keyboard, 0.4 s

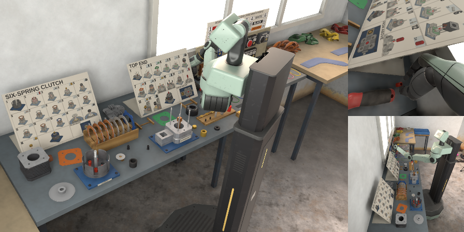R 169 1132 2028, 0 97 23, -100 2 -8, 10, tips 20 36 148, 21 77 150, 8 53 89, -13 48 80. Base. Camera 1178, 4 58 82, 100 -8 0

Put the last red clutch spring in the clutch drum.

> d1 f14 x1 middle 0 0 1
